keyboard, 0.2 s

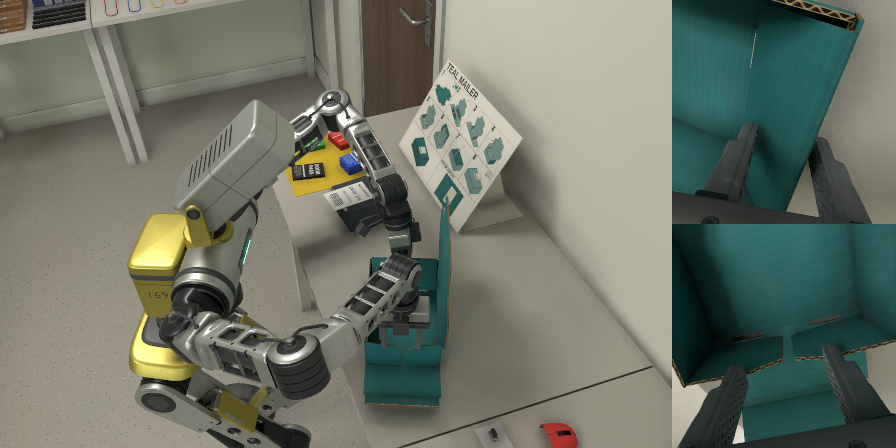R 70 1106 843, 1 100 0, 100 -1 -9, 59. L 103 1128 1071, 17 95 -25, 8 24 97, 41. Base. Camera 1187, -4 67 74, 100 6 0

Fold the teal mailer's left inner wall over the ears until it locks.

L> a2 f3 w1 i6 q1 l6 x3
